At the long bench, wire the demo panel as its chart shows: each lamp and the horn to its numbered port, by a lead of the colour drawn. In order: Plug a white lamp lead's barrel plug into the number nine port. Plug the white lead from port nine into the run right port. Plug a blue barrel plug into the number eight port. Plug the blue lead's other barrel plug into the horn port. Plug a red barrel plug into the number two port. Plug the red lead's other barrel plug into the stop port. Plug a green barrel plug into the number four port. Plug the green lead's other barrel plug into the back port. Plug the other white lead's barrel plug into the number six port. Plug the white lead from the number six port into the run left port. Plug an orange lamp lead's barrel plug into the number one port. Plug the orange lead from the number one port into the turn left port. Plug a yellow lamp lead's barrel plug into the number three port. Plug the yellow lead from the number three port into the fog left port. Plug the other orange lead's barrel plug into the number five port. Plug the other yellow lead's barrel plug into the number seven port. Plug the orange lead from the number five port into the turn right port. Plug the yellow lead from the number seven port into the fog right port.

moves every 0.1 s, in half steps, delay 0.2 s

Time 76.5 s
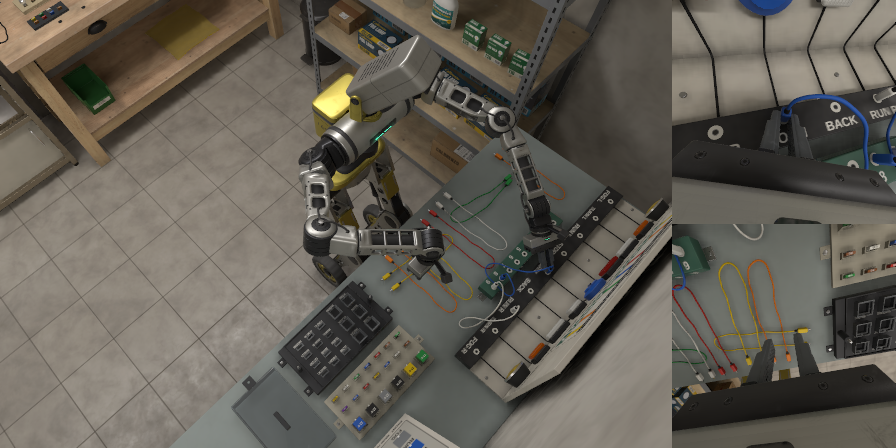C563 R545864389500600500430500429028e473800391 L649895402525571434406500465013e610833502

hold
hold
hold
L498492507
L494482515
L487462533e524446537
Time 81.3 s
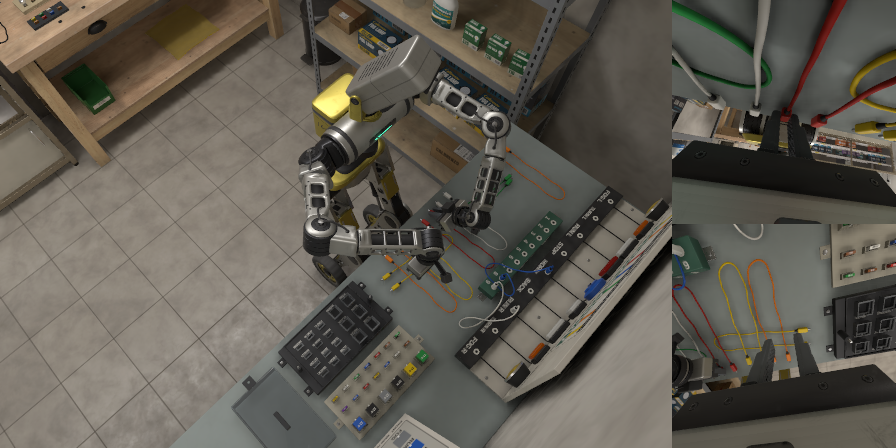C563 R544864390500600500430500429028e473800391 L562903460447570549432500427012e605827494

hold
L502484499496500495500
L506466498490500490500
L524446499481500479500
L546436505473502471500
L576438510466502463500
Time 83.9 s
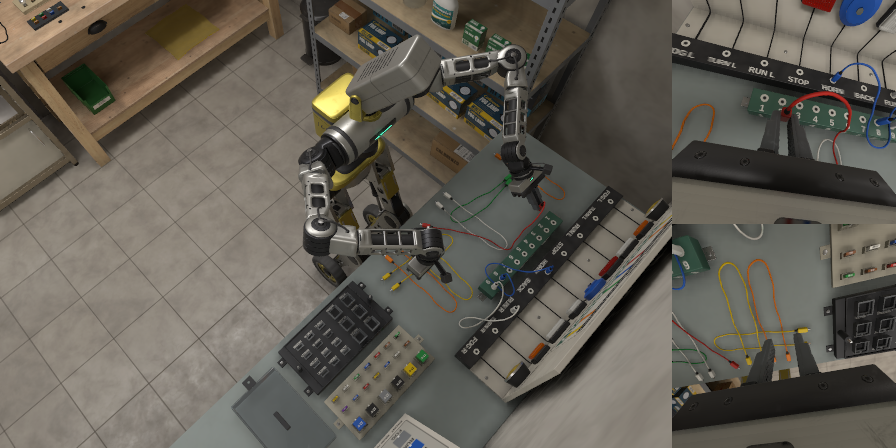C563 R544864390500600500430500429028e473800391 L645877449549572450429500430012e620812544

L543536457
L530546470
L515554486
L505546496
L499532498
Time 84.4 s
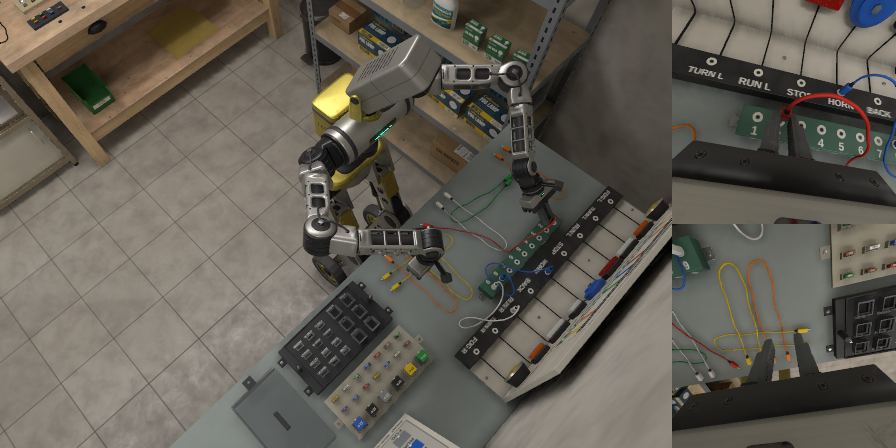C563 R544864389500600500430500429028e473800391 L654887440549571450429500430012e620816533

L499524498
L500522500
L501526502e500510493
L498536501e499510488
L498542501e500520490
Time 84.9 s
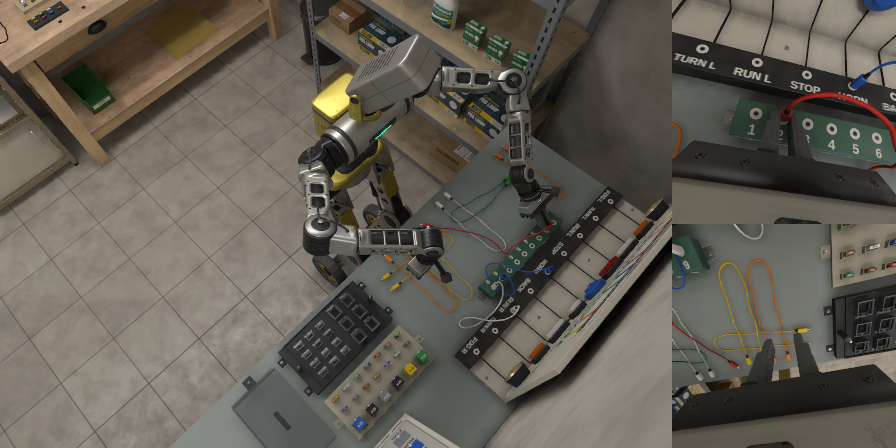C563 R544864390500600500430500429028e473800391 L655894439550570449429500430012e620822530

L500546500e499522488
L498542501
hold
hold
L498520501
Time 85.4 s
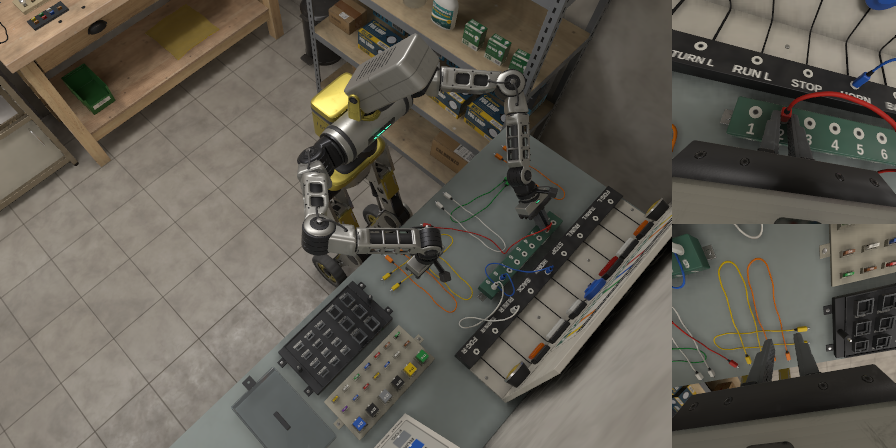C563 R544864390500600500430500429028e473800391 L655895439551569448429500430012e620824530

L498500501
L498496501
hold
hold
hold
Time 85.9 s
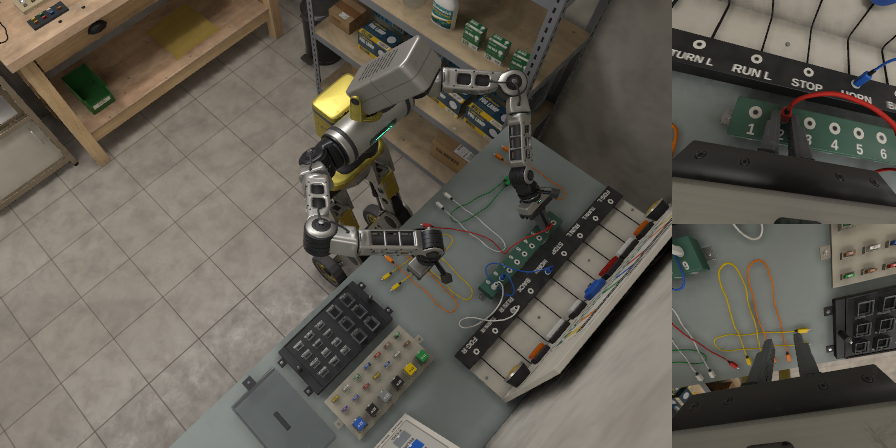C563 R545864389500600500430500429028e473800391 L655895439549571450429500430012e620823530

R500500500 L497496502500500500510
hold
L498496501
hold
hold
hold
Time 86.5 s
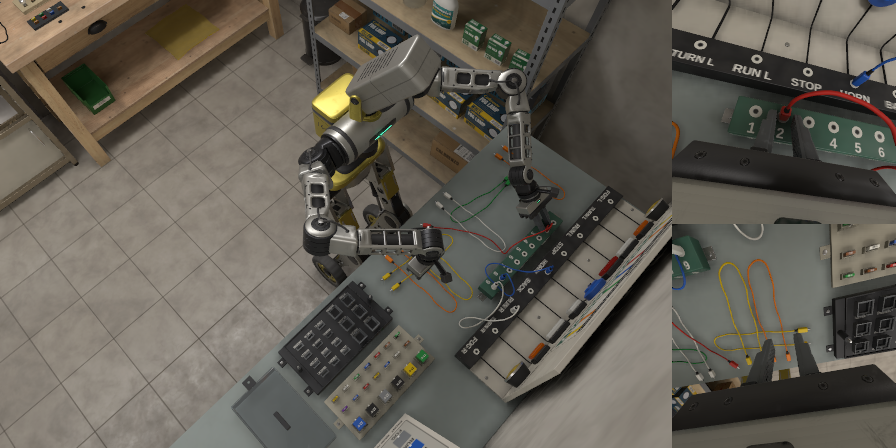C563 R544864390500600500430500429028e473800391 L654895440549571450429500430022e620822530

L496494505
L489484511
L475466524
L464448535e500466550
L454430548e497454558
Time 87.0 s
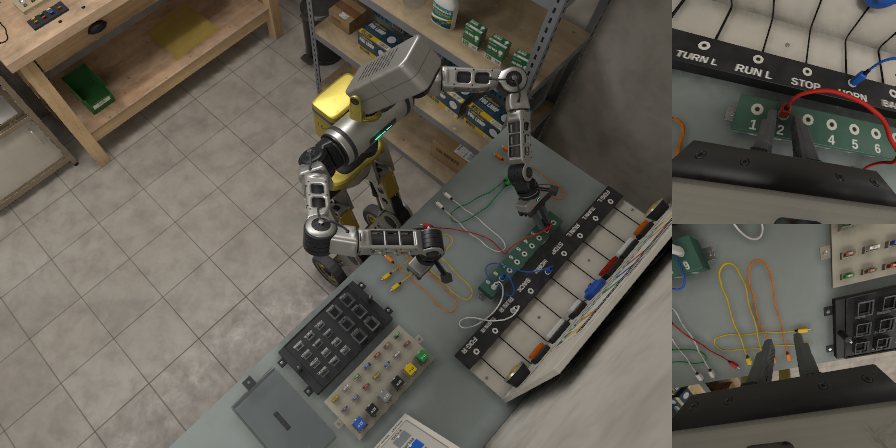C563 R545864389500600500430500429028e473800391 L652891442549571450429500430022e620820534

L447422556502500503506e493456566
L447430556511500511500
L450444550521498521500
L456462544534498532500
L456474538544500542500
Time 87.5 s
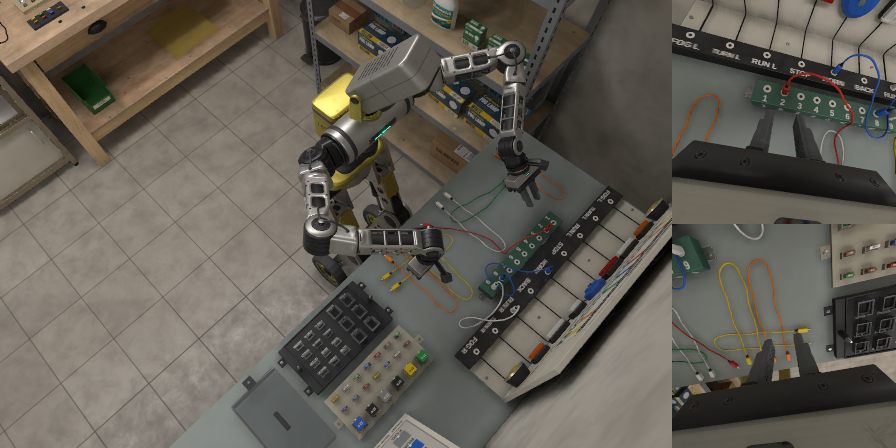C563 R545864390500600500430500429028e473800391 L638873456544578456429500429028e619809549

L442486527545498546500
L424496513540492545500
L406512499536484540500e494482424
L391524485534480537500e493490415
L383530479530478535500e492504413
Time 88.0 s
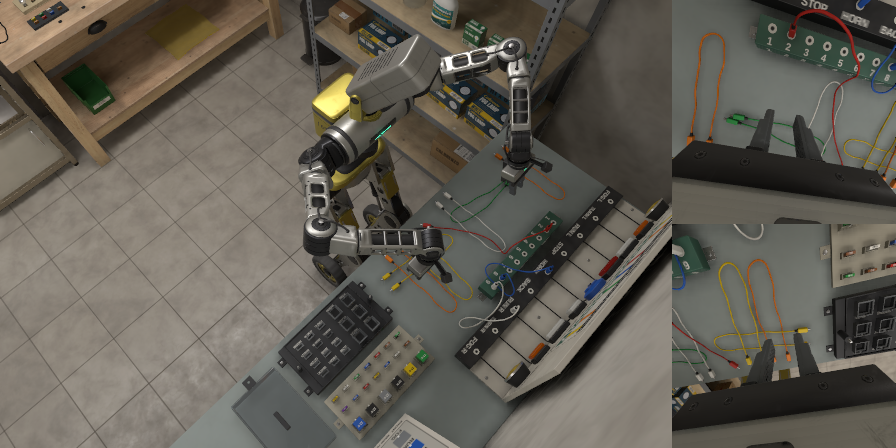C563 R545864390500600500430500429028e473800391 L621870462510599490434500425028e617802538

L381532476526476538500e491516419
L379530474524476537500
L377528474522478539500
L377530474522478541500
L379532474522478546500
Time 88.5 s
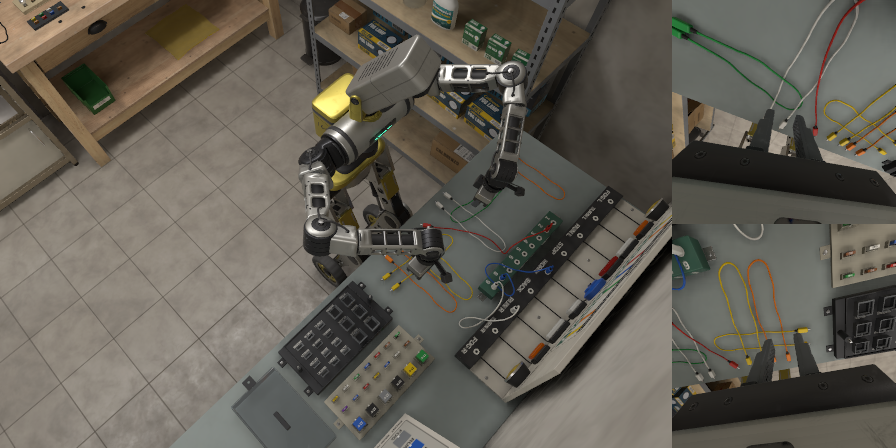C563 R545864390500600500430500429028e473800391 L592878456480597512449500414028e615804520

L387534473520478550500
L395532475516480548500
L420524481511484537500
L447516487508490524500
L475508494504494512500
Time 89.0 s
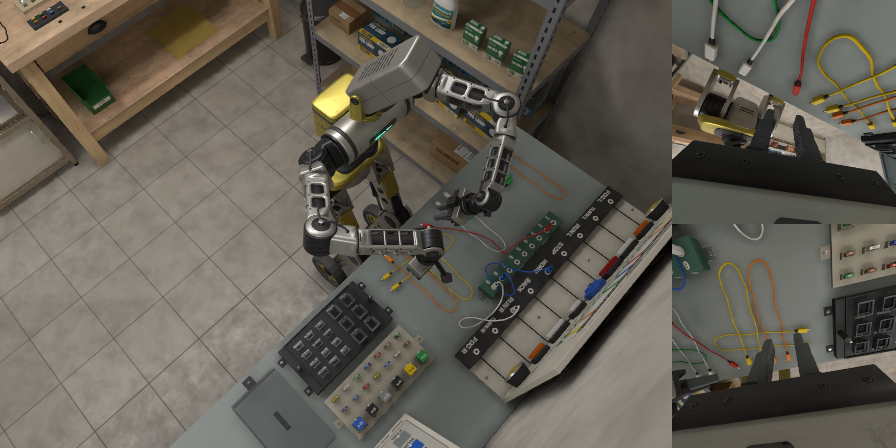C563 R545864389500600500430500429028e473800391 L560886449437575521468500405028e611823504

L493504498501498504500
hold
hold
hold
L500514500500496500500
L499532498500494503500
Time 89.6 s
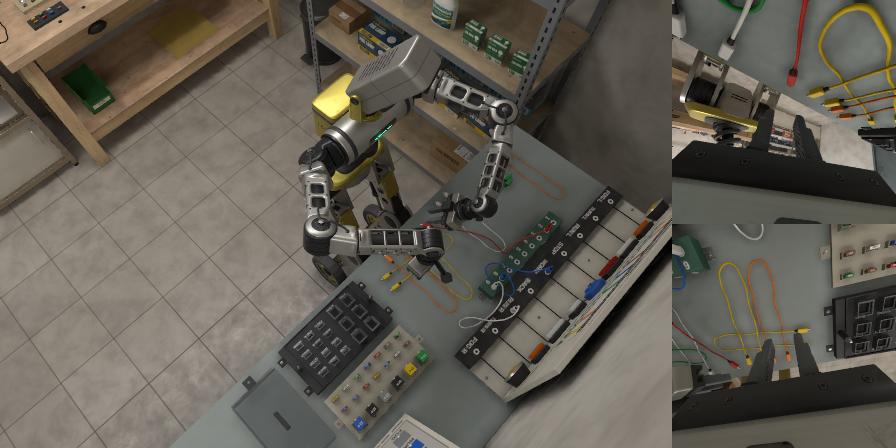C563 R545864389500600500430500429028e473800391 L556888448433571521470500405028e611826503

L499548498501492504500
L499554498500490503500
L499546498
L500534500500498500500
L500524500
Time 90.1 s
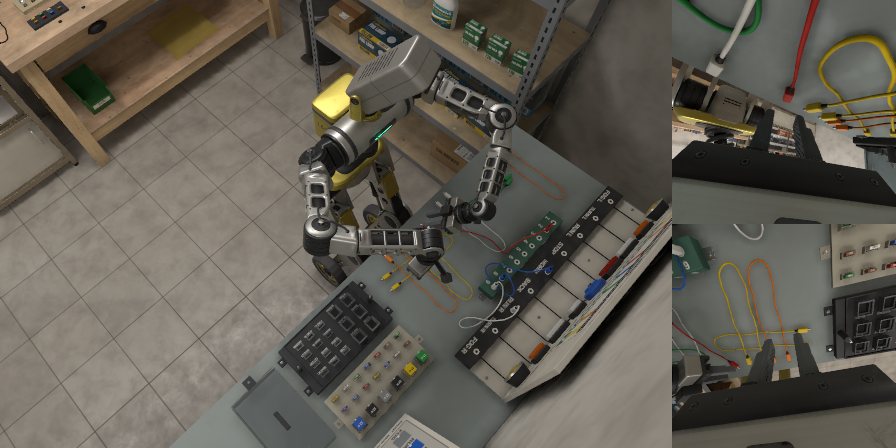C563 R545864389500600500430500429028e473800391 L556898448430569517476500403028e610833503

L500518500
hold
hold
L500500500500500500472
hold
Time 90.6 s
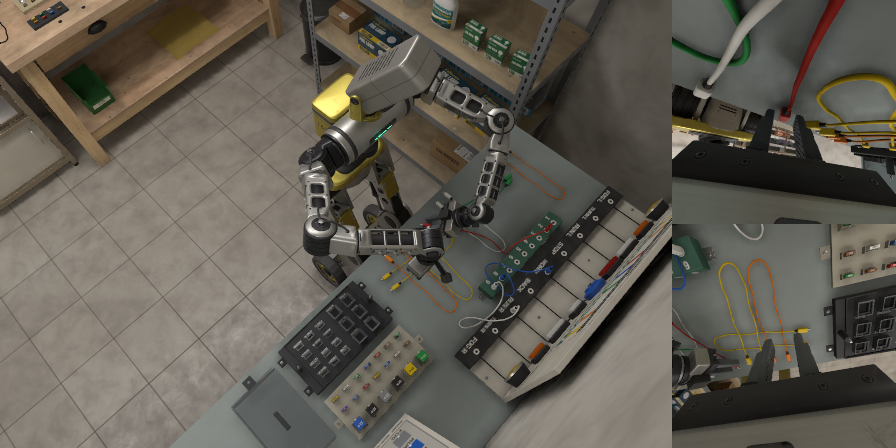C563 R545864389500600500430500429028e473800391 L556903448430569517477500403028e610835503

hold
hold
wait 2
L503484500498500494500
L508464501496502485500
L531446504494506472500e509424506
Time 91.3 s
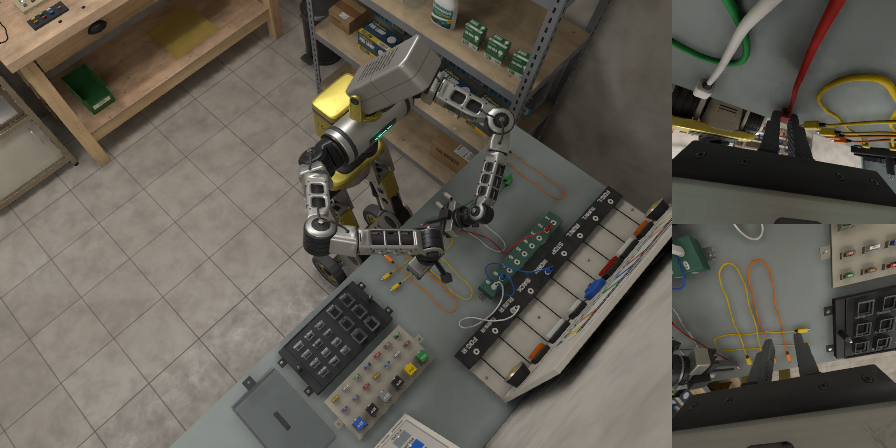C563 R545864389500600500430500429028e473800391 L556903448430569517477500403012e610834503

L554438509491512462500
L588440513485520454500
L612452518484528449500
L625454518480530447500
L627456518477532450500
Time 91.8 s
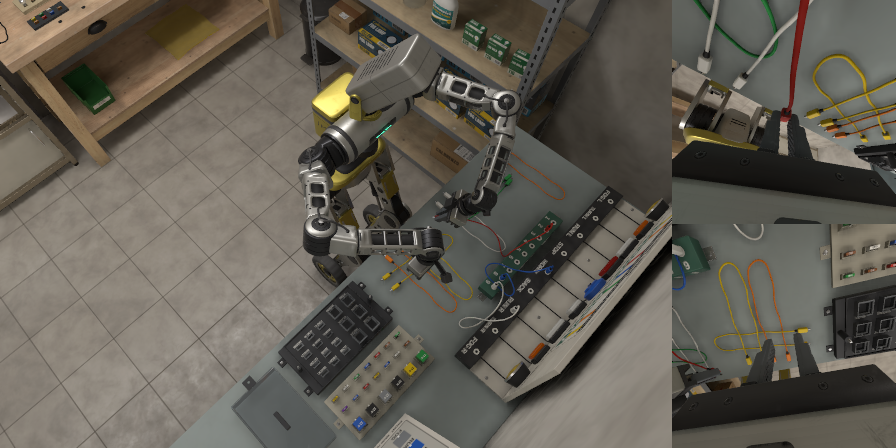C563 R545864389500600500430500429028e473799391 L568889450453587515468499405012e612816506

L629454517472532451500
L630456512471530452500
L627462498470528455500e504470565
L626472484468528459500e504486555
L627482468468526462500
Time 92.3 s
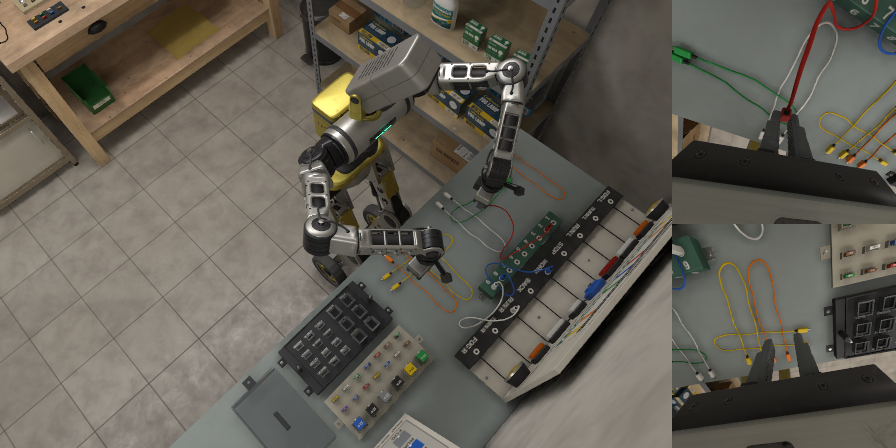C563 R545864390500600500430500429028e473800391 L605876454504600496440499420012e615799525

L627490456466522466500
L624496448466520468500
L619500442466518468500e510532507
L605508437467514473500e509534488
L587518436470510477500e507538472
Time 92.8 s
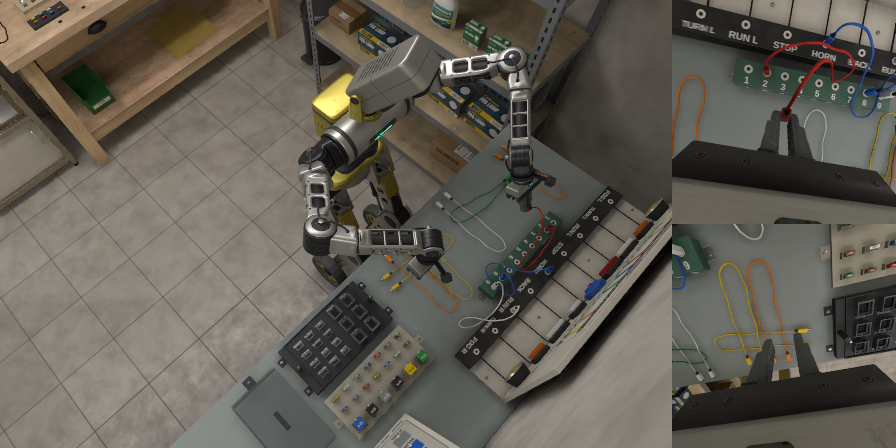C563 R545864390500600500430500429028e473800391 L636873445529589466425500434012e617803532

L560522444478506484500
L535520460487502490500
L516510478
L504504492
L498502497498500501500
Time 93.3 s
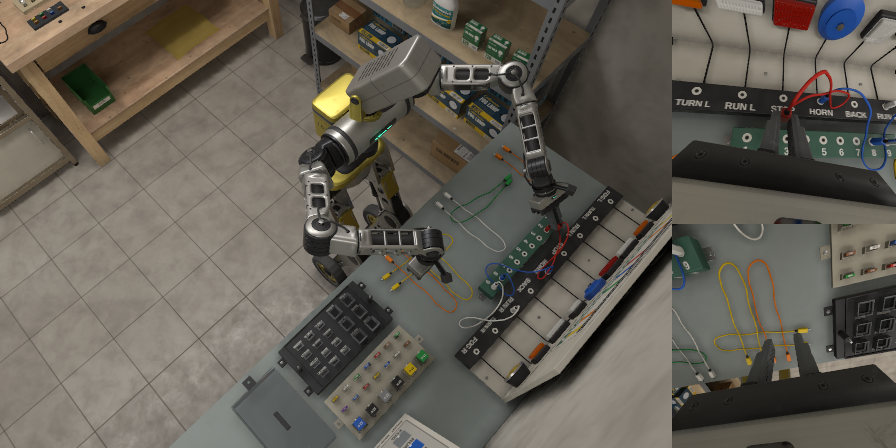C563 R545864389500600500430500429028e473800391 L657876430541573445420501441012e618812526

hold
hold
L512508483
L526518465
L536530452499500498500
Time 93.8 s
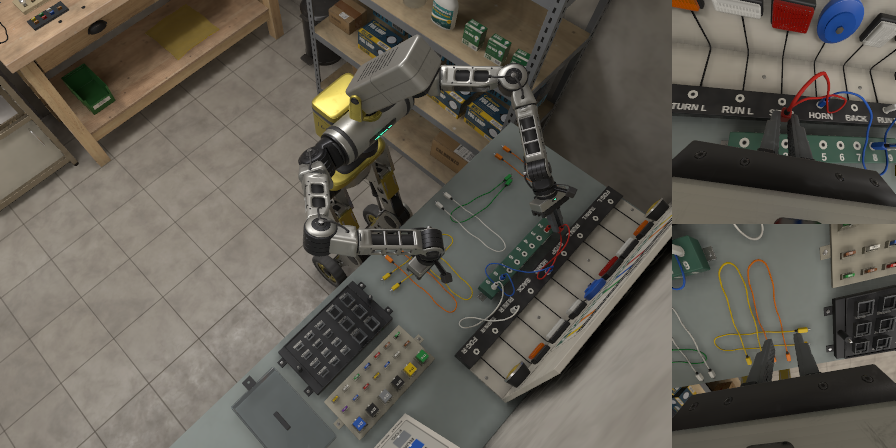C563 R545864390500600500430500429028e473800391 L657877429541572444420500441012e618813524

L538538451
L526548465
L512554483
L505544494
L502532499
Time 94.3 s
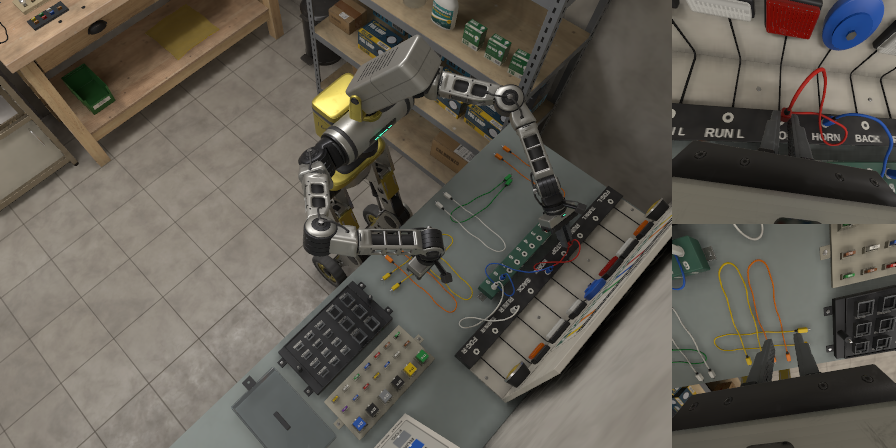C563 R545864389500600500430500429028e473800391 L664885419541572444419500441012e615822512

L500524500
L501522502
L500528500
L498538501
L498544501
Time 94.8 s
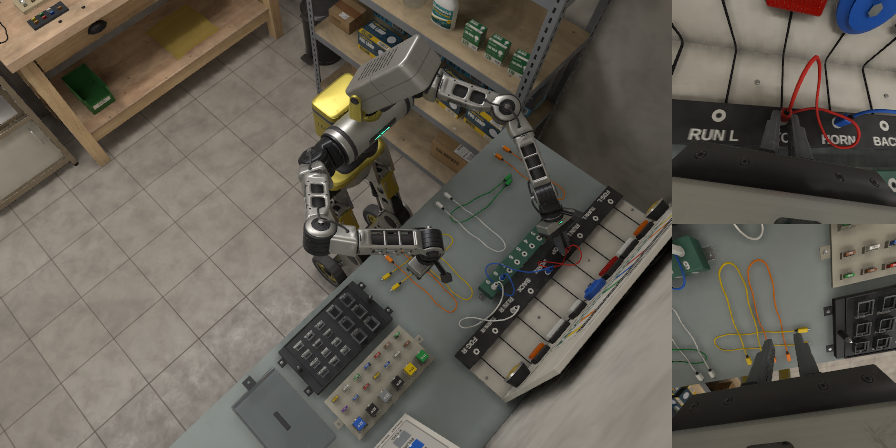C563 R544864390500600500430500429028e473800391 L665893418542571444420500441012e614828510

L498550501
L498546501
hold
hold
L498522501
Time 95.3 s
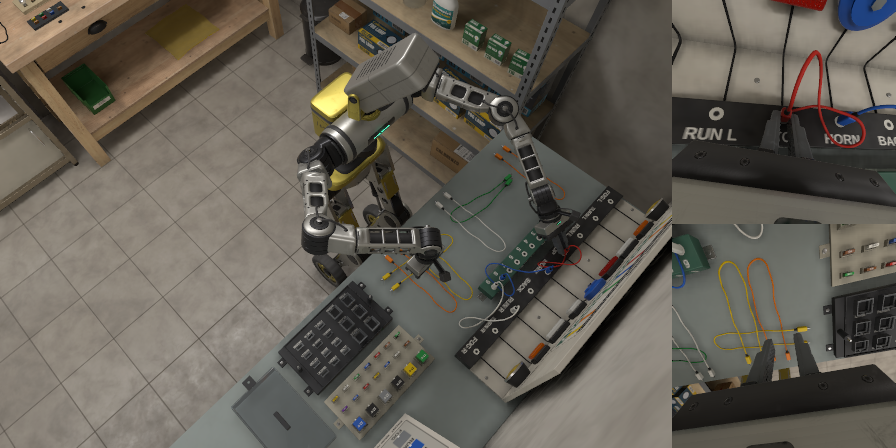C563 R544863390501600500430500429028e473800391 L665895418543569442420500441012e614830509

L498500501
L498496501
hold
L498498501
hold
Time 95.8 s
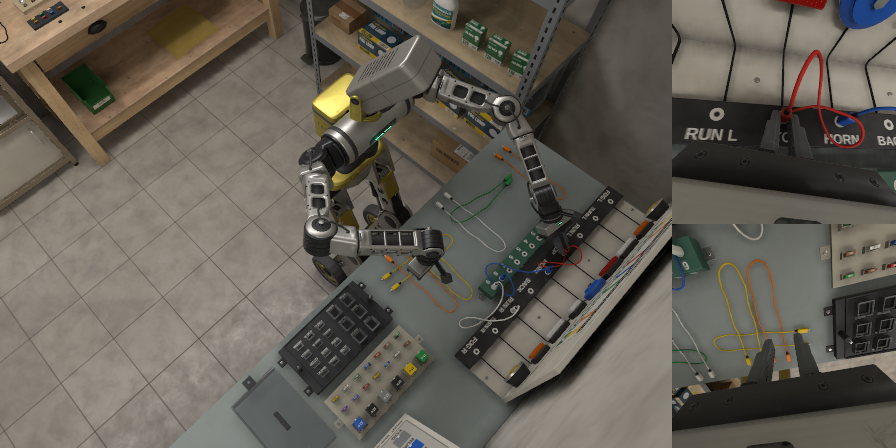C563 R545864389500600500429500429028e473800391 L665895418542572444420500441012e614829510

L498496501
L498482501e501482502
L497468500500496500500
L493456500500484500500
L490454503501470502500
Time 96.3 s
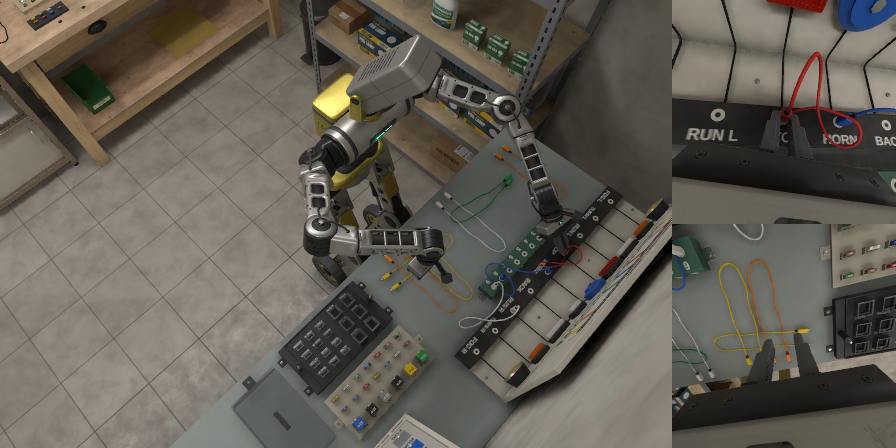C563 R545864389500600500430500429028e473800391 L665893418542572444420500440012e614827510

L487456503500454500500e490468480
L482458503500444500500e483474471
L481458505500440500500e476480455
L481466505500444500500e471484452
L488502504500460500500
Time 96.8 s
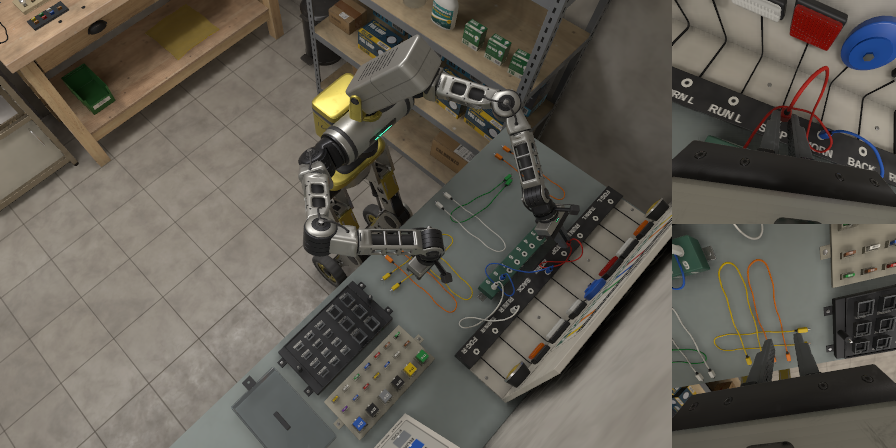C563 R545864390500600500430500429028e473800391 L661880419561572466452500412012e611817504

L496540501500478500500
L503562500
L504562499
L506548498
L512532496
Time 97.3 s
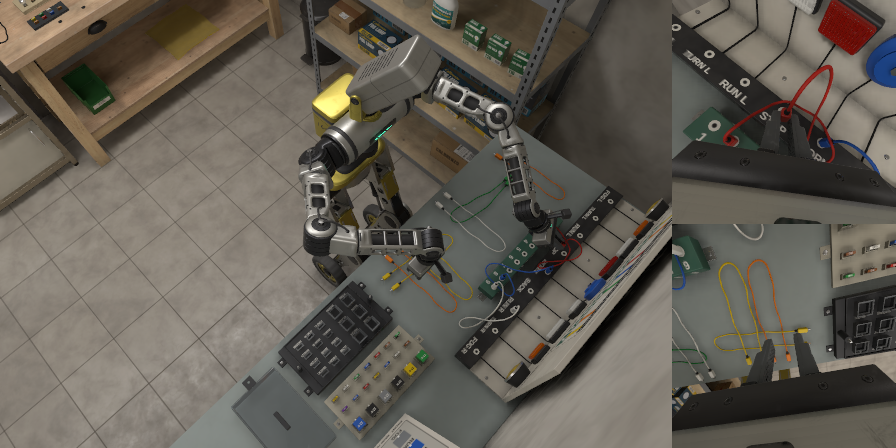C563 R545864390500600500430500429028e473800391 L660889419566572479470500405012e606823496

L522516493500500500500
L530506490
L527502492
L515502496
L503502500
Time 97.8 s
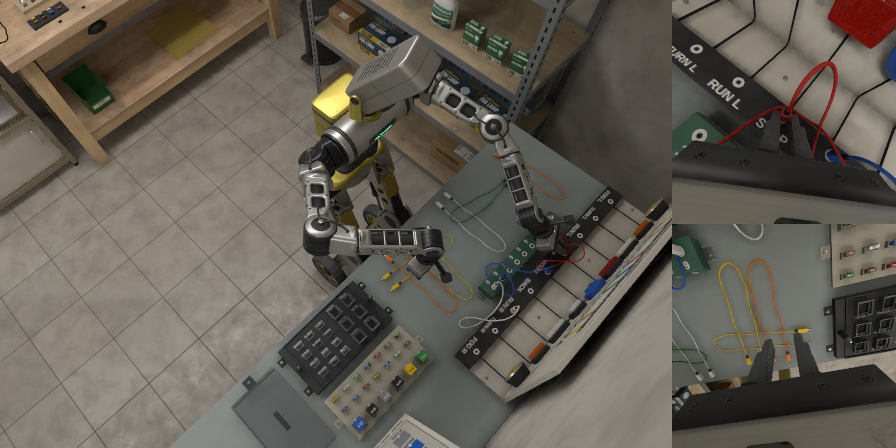C563 R544864390500600500430500429028e473800391 L665893417566572479470500405012e603830492

L494502502
L492508503
L498516501
L498530501
L498540501
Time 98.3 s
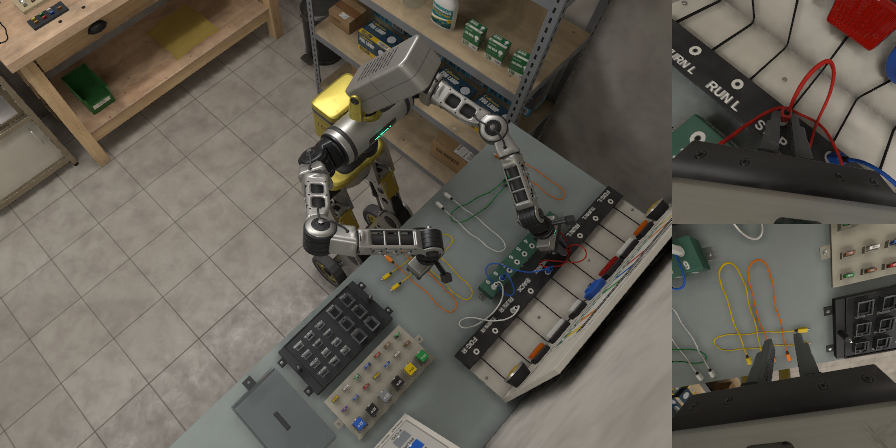C563 R544864390500600500430500429028e473800391 L665893418567571479470500405012e603830492

L498548501
L498548501
L498548501
hold
hold
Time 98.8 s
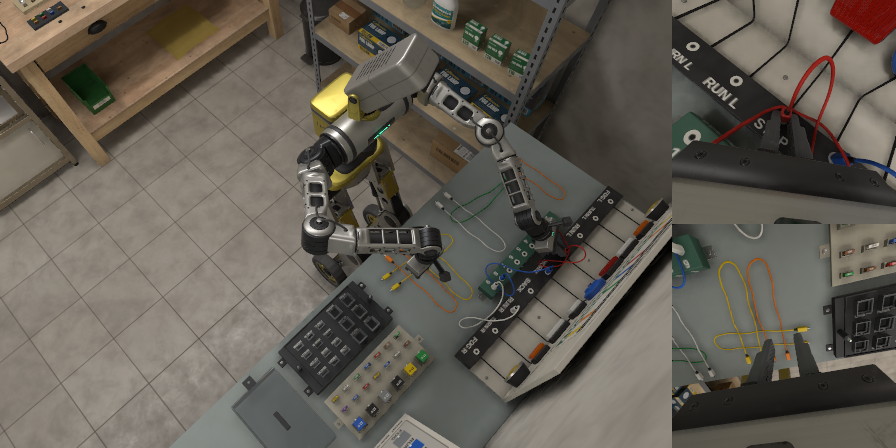C563 R544863390501600500430500429028e473800391 L665895418569569478471500404012e602833491

hold
L498522501
L498500501
L497496500
hold
L497496500
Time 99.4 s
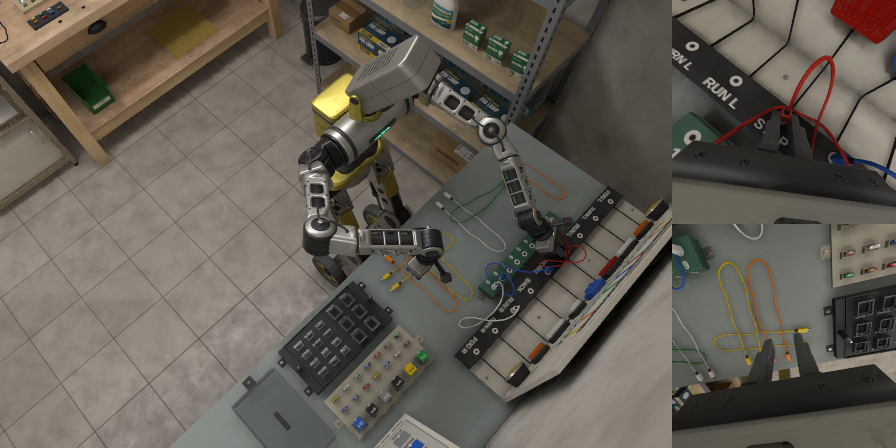C563 R545864389500600500430500429028e473800391 L665895418567571479470500405012e603831492

hold
L497496500500500500510
hold
hold
hold
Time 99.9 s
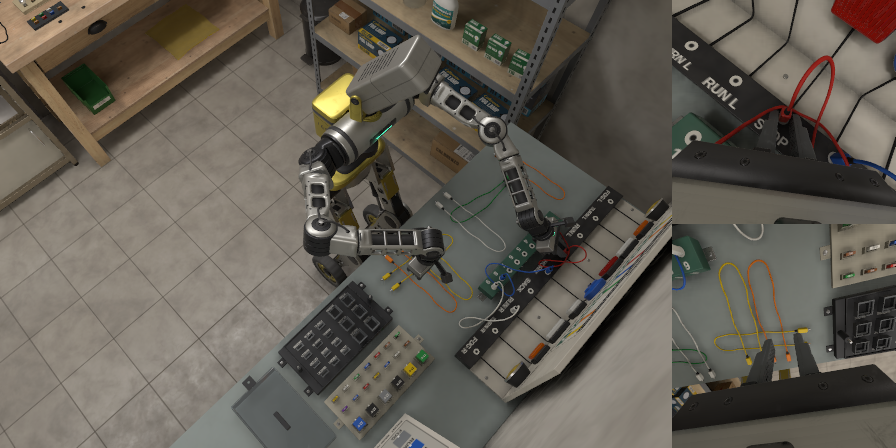C563 R545864389500600500430500429028e473800391 L665895417567572479470500405022e603831492

hold
hold
L494492502
L484482505
L466462511
L448444517
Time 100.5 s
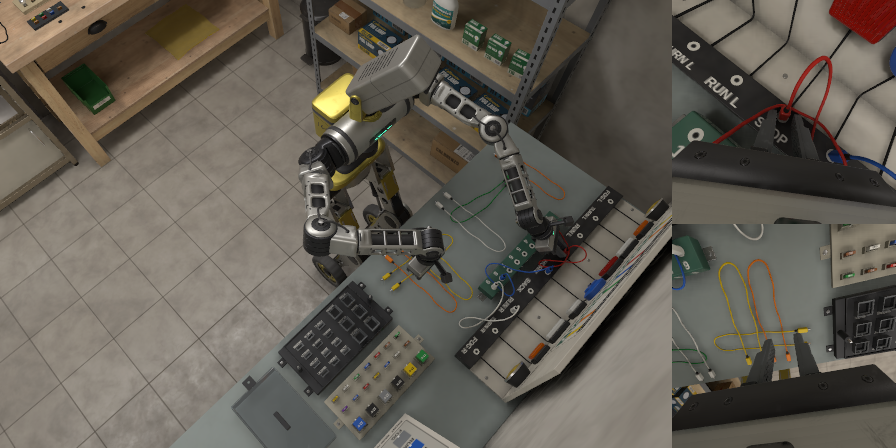C563 R545864389500600500430500429028e473800391 L664894418567572479470500405022e603830492

L431426522501500502500
L421420525502500506506e511416534
L418426525506500521500e506428531
L422438527511500534500
L435460530517510545500
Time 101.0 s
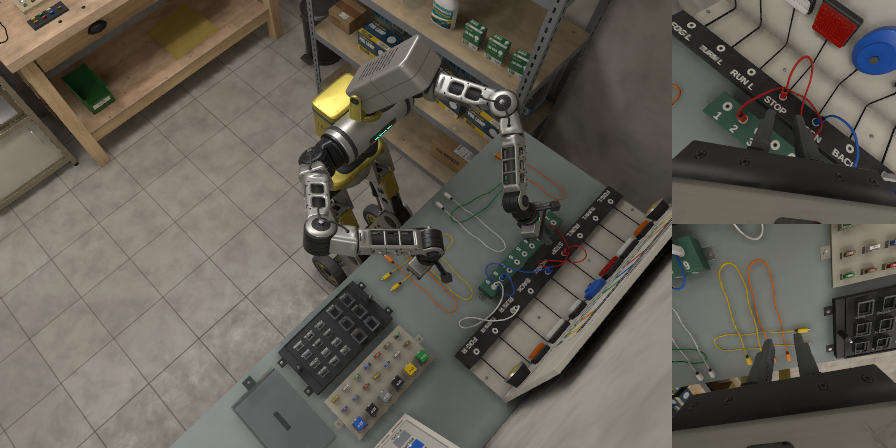C563 R544864389500600500430500429028e473800391 L645874424562576480470499405028e609809503

L447480536520524550500
L462500546522540546500
L475514557522552539500
L484522565521560531500
L488522567522564529500
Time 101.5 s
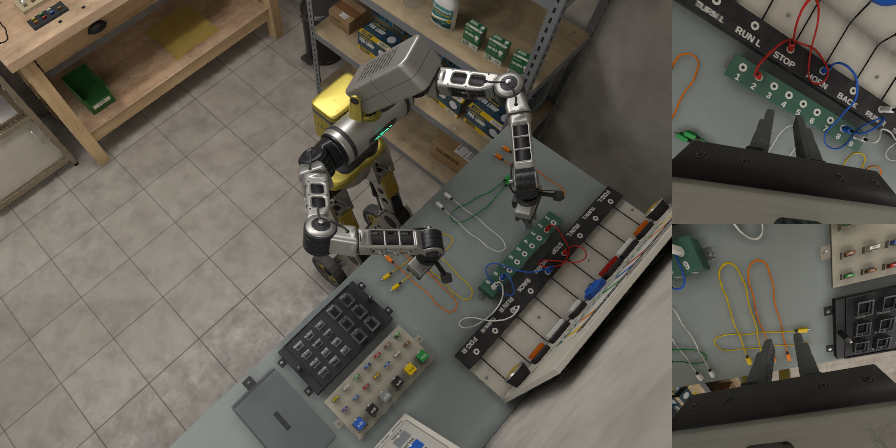C563 R545864389500600500430500429028e473800391 L632870435524596486445501416028e614807514

L489522569525564526500
L492522569529564521500
L493522570531566517500
L496522574533566513500
L499520574534564509500
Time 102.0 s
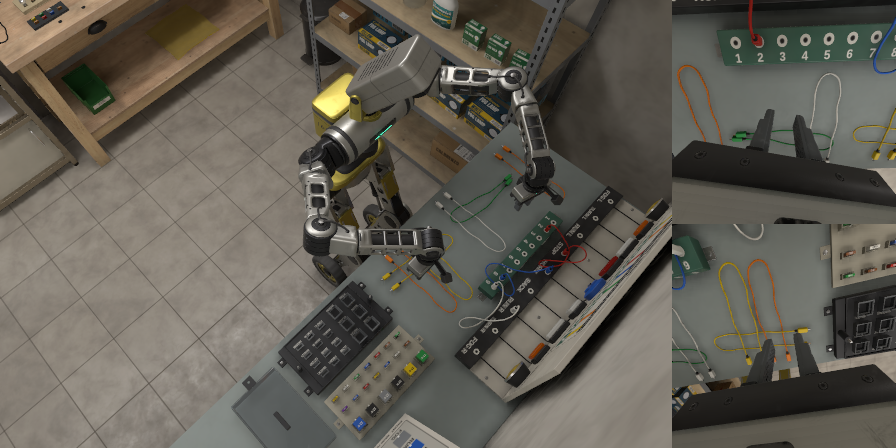C563 R545864390500600500430500429028e473800391 L630875452500600501410500457028e617812521

L500518573535564503500
L502520572537564499500
L505522569539562495500
L507522565541560491500e496490495
L507522562540558487500
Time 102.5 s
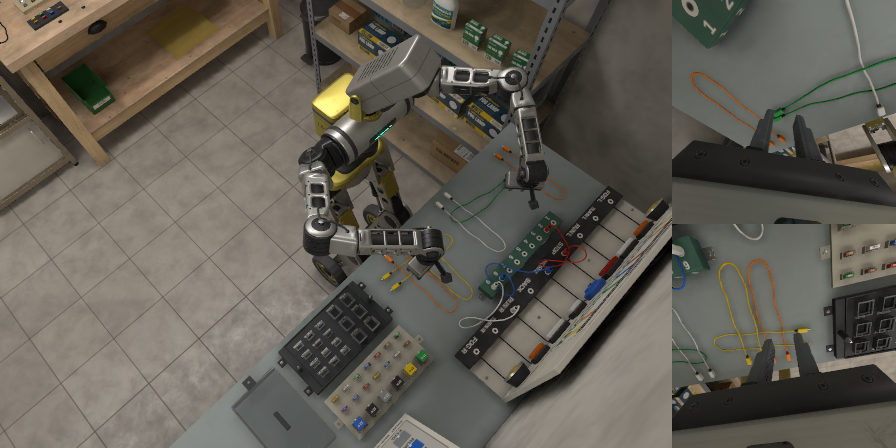C563 R545864390500600500430500429028e473800391 L630882473508593537402501521028e618813523

L508520560539554482500
L509520554533550480500
L508514540525538483500
L504508525516524488500
L501504512508512494500
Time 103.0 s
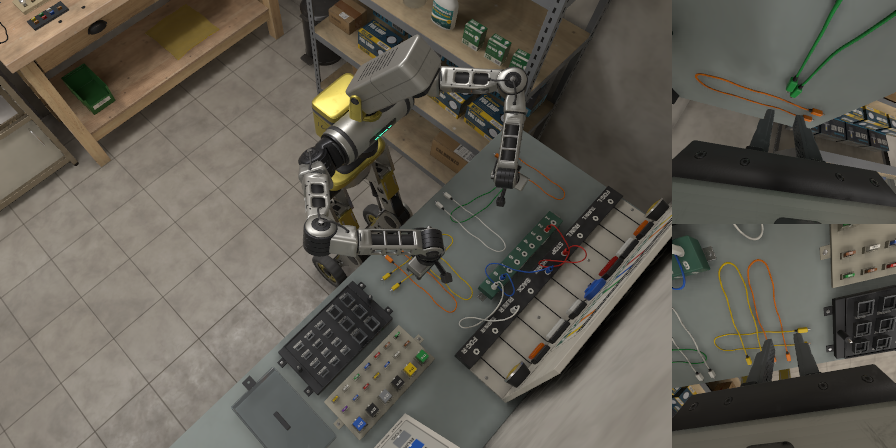C563 R545864390500600500430500429028e473800391 L632887488543574552423500564028e617812522

hold
hold
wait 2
L500516500500500500491
L500532500
L501546502
